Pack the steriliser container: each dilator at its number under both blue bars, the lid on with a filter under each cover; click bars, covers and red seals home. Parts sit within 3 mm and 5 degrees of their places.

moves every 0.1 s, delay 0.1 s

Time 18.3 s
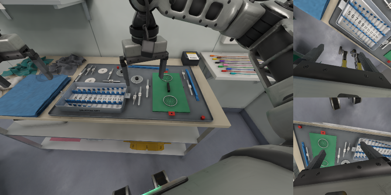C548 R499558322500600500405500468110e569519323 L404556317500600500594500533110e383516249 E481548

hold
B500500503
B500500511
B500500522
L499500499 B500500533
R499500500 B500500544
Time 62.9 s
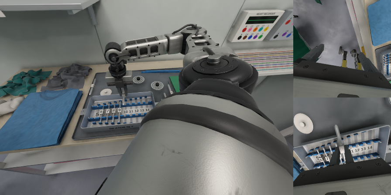C548 R471598340500600500599500511015e542537353 L371556231500600500549500587110e400516167 E440548

R504510464499499500500e492501501
R503512479
R502512491
R500508498500500500500
hold
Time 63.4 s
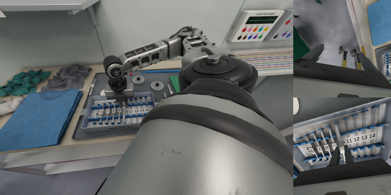C548 R472603327500600500599500512015e539538353 L371556231500600500549500587110e400516167 E440548

hold
hold
R501505501500500498500
R501510501500500497500
R501514500500500497500
R501514500
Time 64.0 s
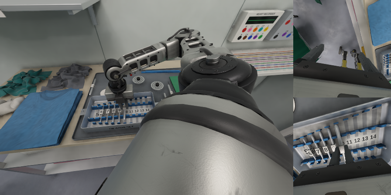C548 R473607327503600500599497512015e538539353 L371556231500600500549500587110e400516167 E440548

R500513500
R500510500
R501506500
R501502500500500500503
hold
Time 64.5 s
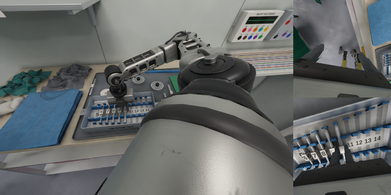C548 R473612327503600500599497512016e537541353 L371556231500600500549500587110e400516167 E440548

R500499500
R499494500
R500486500
R502472501
R506463502
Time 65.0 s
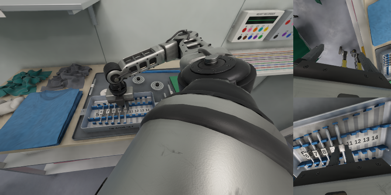C548 R473608327503600500599497512018e537540353 L371556231500600500549500587110e400516167 E440548

R522470508
R540484514
R551494517
R552498518500500500504
R552500518
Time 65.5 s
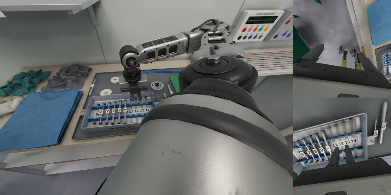C548 R490597334503600500599497512021e556532348 L371556231500600500549500587110e400516167 E440548

R552500517e553481463
R552500517500500500500e548484459
R552500518500501501500e539483457
R552500519e533482457
R553500518e526485459
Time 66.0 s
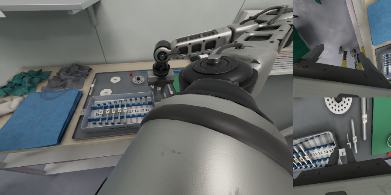C548 R518597343502600500599498511022e582522328 L371556231500600500549500587110e400516167 E440548

R552500518e522488461
R552500518e517491465
R552500518e513492469
R552500518500500500500e511495472
R552500518e508498478
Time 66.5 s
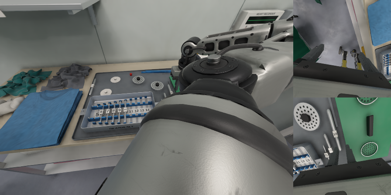C548 R546597353502600500599498511022e594516308 L371556231500600500549500587110e400516167 E440548

R552500518e506500483
R552500518500500500500e504502488
R552500518e503504492
R552500518e502505496
R552500518500500500500e502508498
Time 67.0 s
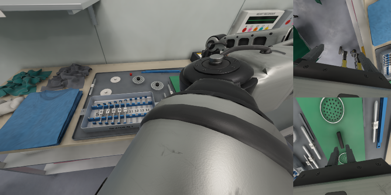C548 R574597363501600500599499510022e597516300 L371556231500600500549500587110e400516167 E440548

R551500518
R551501517500500500500
R546505516
R538510513
R523513508
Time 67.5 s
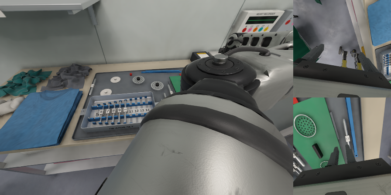C548 R601598372500600500599500510022e597521303 L371556231500600500549500587110e400516167 E440548

R510513503
R502509501
hold
hold
hold
R499501500501500498500
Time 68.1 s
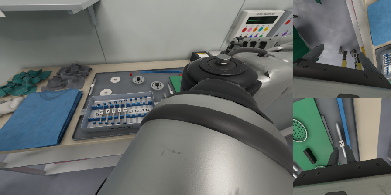C548 R605603374500600500599500510022e596525306 L371556231500600500549500587110e400516167 E440548

R498504500501500495500
R498507500501500491500e499496502
R498510501501500489500e498495503
R498514501501500491500e498499505
R500516500500500494500
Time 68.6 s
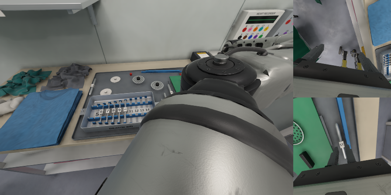C548 R604605374512599502599488510022e595523306 L371556231500600500549500587110e400516167 E440548

R501516500
R502514500
R501508500
hold
R500500500
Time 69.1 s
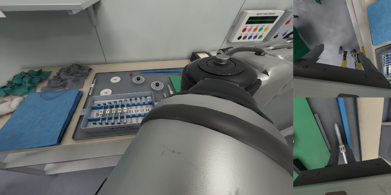C548 R604613374517599502598483510022e594525309 L371556231500600500549500587110e400516167 E440548

R500500500500500500491
hold
hold
hold
R500494500
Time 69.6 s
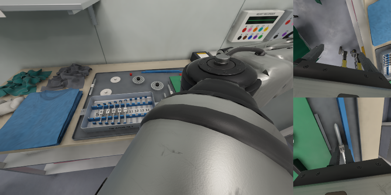C548 R604613374517599502598483510016e594525309 L371556231500600500549500587110e400516167 E440548

R500486500
R500473499
R497463499500498500500e503486487
R485462495500489500500e504485483
R470468490500478501500e504484480
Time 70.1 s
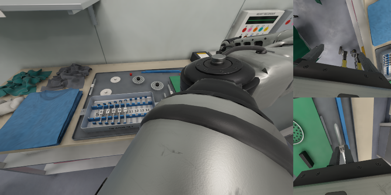C548 R603600374517599502598483513016e595520306 L371556231500600500549500587110e400516167 E440548

R455482485499468502500
R446494482499461502500
R441500481499458502500
R441501480498458502500e501499494
R441501480497458502500e501502499
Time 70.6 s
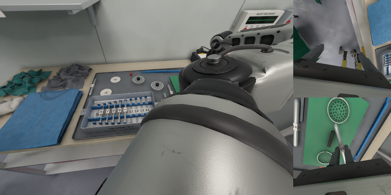C548 R577594365510599510570486570016e597513297 L371556231500600500549500587110e400516167 E440548

R440501480497457502500e499502506
R440501479497458501500e497501513
R441500479498458501500e495501518
R442500479497458501500e493502524
R442501478497458500500e489504532
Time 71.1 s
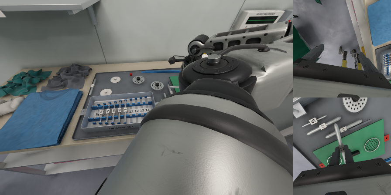C548 R545594353500600510499490600016e596514301 L371556231500600500549500587110e400516167 E440548

R442501478497458500500e486509538
R442500479498458500500e479512544
R442500479498459499500e474514549
R442500478498459498500e464518553
R443500479498458498500e458521552
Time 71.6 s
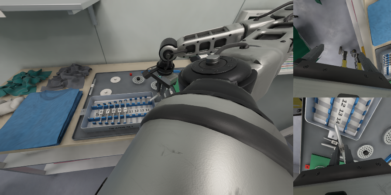C548 R514594341497600504428495570016e586519323 L371556231500600500549500587110e400516167 E440548

R443500479498458498500
R443500479499458499500
R445502479499460499500
R458511484500469499500
R472520490500480499500
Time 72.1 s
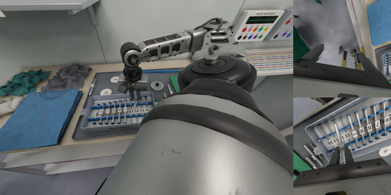C548 R485595330499600500400499501016e558532348 L371556231500600500549500587110e400516167 E440548

R487521495500491499500
R496516498500497500500
R501509500
hold
R500500500
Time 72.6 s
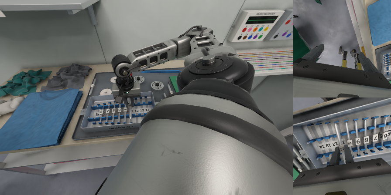C548 R480603328500600500401500488016e547537351 L371556231500600500549500587110e400516167 E440548

hold
R500500500
R500504500500501499500
R501509500500501497500
R501513500500500497500
R500514501
R500512500
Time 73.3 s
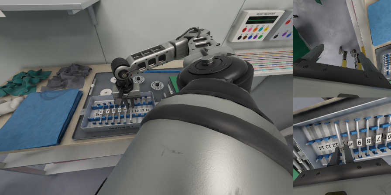C548 R480605328503600500401503489016e545539352 L371556231500600500549500587110e400516167 E440548

R500510500
R501507500500500500497
R501503500500500500503
hold
R500500500
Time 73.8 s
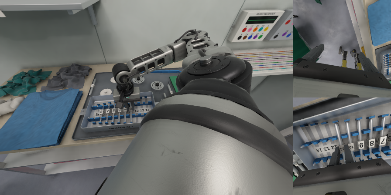C548 R480610328503600500401503488016e545540352 L371556231500600500549500587110e400516167 E440548

R500494500
R499487501
R495476504
R489469508500500501500
R476477517500500503500e488496503
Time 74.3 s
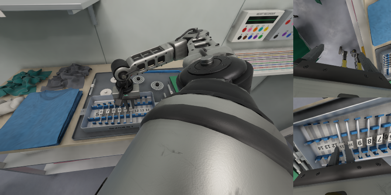C548 R479605329503600500401503488019e545539352 L371556231500600500549500587110e400516167 E440548

R464490527499500504500e480498505
R458498532499500505500e476502505
R457500532500500506515e473507503
R457500532500500506500e472508502
R457500533500500505500e471507501
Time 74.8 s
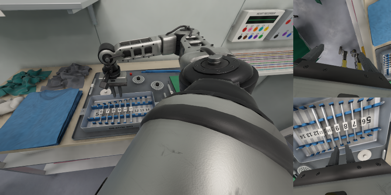C548 R461599342495600499401495488033e535539354 L371556231500600500549500587110e400516167 E440548

R457500533500500506500e469506500
R457501532500500506500e467503499
R457500533500500506500e465505497
R457500533500500506500e463504495
R457501532500500505500
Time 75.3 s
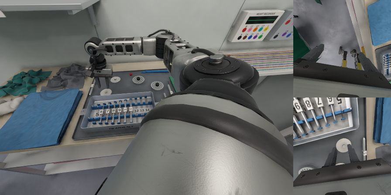C548 R438599360486599498402486488034e517542353 L371556231500600500549500587110e400516167 E440548

R457501532500500506500
R461503529500500506500
R468507525501500505500
R480510515
R491512507
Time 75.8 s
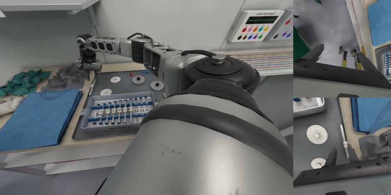C548 R417600375477597497403476489034e495543347 L371556231500600500549500587110e400516167 E440548

hold
R500504501
hold
hold
R499505500
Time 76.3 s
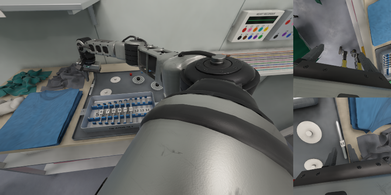C548 R414603377476597497404476488034e491544344 L371556231500600500549500587110e400516167 E440548

R497511500
R496517499499500500500
R495519499
R495517500
R496513500
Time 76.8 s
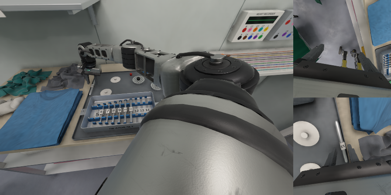C548 R413610377476597497404476489034e488547342 L371556231500600500549500587110e400516167 E440548

R498507499
R500502500
hold
R501500500500501500480
R500500500
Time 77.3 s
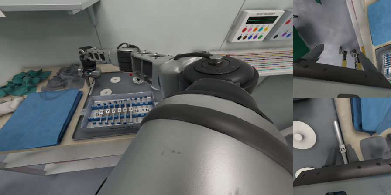C548 R412613377476597497404476489034e485548340 L371556231500600500549500587110e400516167 E440548

hold
hold
hold
R500501500500499500497
hold
hold
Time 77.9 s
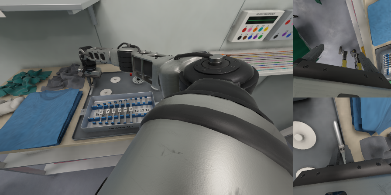C548 R412613377476597497404475489016e485548340 L371556231500600500549500587110e400516167 E440548

R500494500
R500486500
R501472499
R506463497
R518468490500500499500
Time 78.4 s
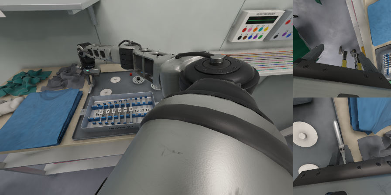C548 R412607376476597497404476489016e488545342 L371556231500600500549500587110e400516167 E440548

R530480483500501497500
R540491477500500496500
R546497473500500496500
R549500472500500495500
R549501471500500495500
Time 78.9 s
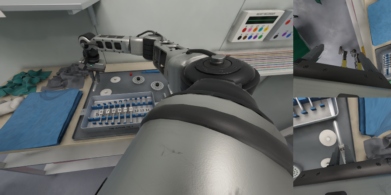C548 R429597367480598498403480489016e510542352 L371556231500600500549500587110e400516167 E440548

R549501471500500495500
R549501471500500496500
R549501471499500496500
R549501471499500495500
R549500472500500495500
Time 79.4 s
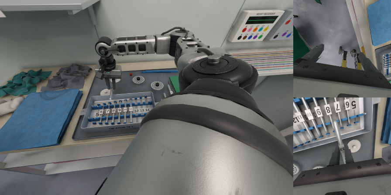C548 R455597352488599499401488489016e534539354 L371556231500600500549500587110e400516167 E440548

R549500472500500495500
R549501471500500495500
R548501471500499495500
R545503474500499496500
R541508477499500496500
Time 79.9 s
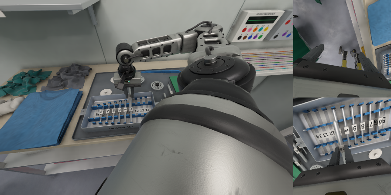C548 R481597337496600500401496488016e554533349 L371556231500600500549500587110e400516167 E440548

R529512483
R514514492
R504511498500500499500
hold
hold
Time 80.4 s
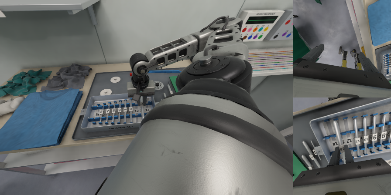C548 R494603330500600500401500488016e562530345 L371556231500600500549500587110e400516167 E440548

R500501500
R500505500500500498500
R500510500500500497500
R500512501
R501513500500500499500
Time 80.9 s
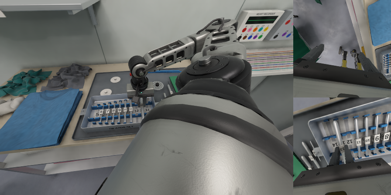C548 R494604330502600500401502488016e560531346 L371556231500600500549500587110e400516167 E440548

R501513500
R500511500
R501507500
R501502500500500500503
hold
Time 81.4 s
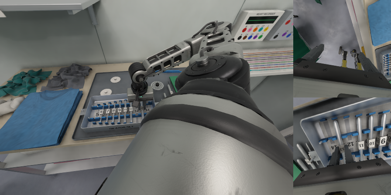C548 R494611330503600500401503488016e559533347 L371556231500600500549500587110e400516167 E440548

R500500500
R500494500
R500486500
R501474501
R506465504
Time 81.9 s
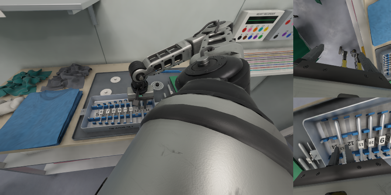C548 R494608330503600500401503489019e560532347 L371556231500600500549500587110e400516167 E440548

R520472514498500500500e529485483
R534485524497500500500
R542495529496500501500
R545499530496500500515
R544500530496500500500
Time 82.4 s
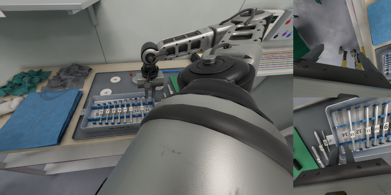C548 R507597339502600496401502488019e575523336 L371556231500600500549500587110e400516167 E440548

R543500530496500500500e521491475
R544500530496500500500
R543501530496500500500
R537508525497500500500
R528516519498500500500
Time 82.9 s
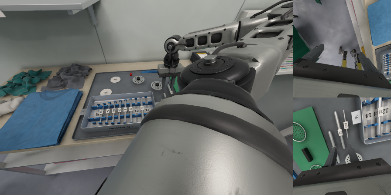C548 R528597354502599489401501489034e585517323 L371556231500600500549500587110e400516167 E440548

R516518511
R506515504
R501508501
R500503500500500500500
R499500500
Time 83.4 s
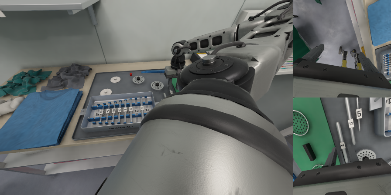C548 R538604361502599486401500489034e585517324 L371556231500600500549500587110e400516167 E440548

hold
hold
hold
R499500501
hold
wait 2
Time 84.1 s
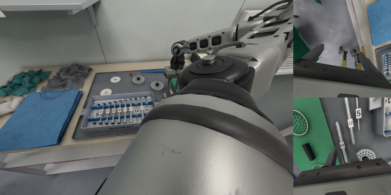C548 R538604361501599486401500489034e585518324 L371556231500600500549500587110e400516167 E440548

R500505500
R500511500
R500517500e497508506
R500519500e496508507
R500517500
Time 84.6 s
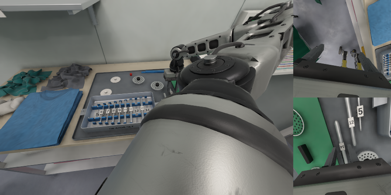C548 R538609361502599486401500489034e584519326 L371556231500600500549500587110e400516167 E440548

R501513500
R501507500
hold
hold
R499500499500500500480
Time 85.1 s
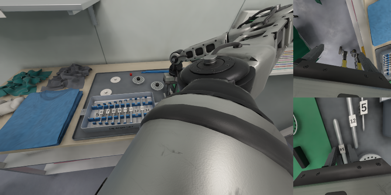C548 R538615361501599486401500489034e582521328 L371557231500600500549500587110e400516167 E440548

hold
R500500500
hold
R500499500
R500494500
R500487500
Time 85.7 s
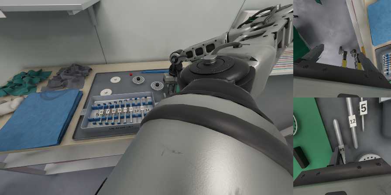C548 R538614361501599486401500489016e582521328 L371556231500600500549500587110e400516167 E440548

R500474500
R498464498
R488463490
R477468482e503499495
R468481474e499503502
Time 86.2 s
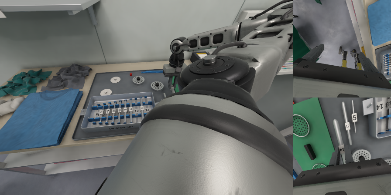C548 R534599358501599487401500489016e585517323 L371556231500600500549500587110e400516167 E440548

R462494469e491506512
R459500467
R458500467
R458500467
R460502468
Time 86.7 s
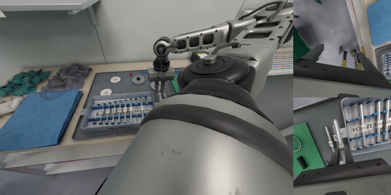C548 R514595341502599487401500489016e581520329 L371556231500600500549500587110e400516167 E440548

R467511474
R476520481
R488521490
R497515497
R500508500
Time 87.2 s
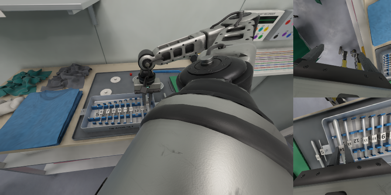C548 R501603331502599486401500489016e569526341 L371556231500600500549500587110e400516167 E440548

hold
hold
R500499500500499500500
hold
hold
R501505500500500498500
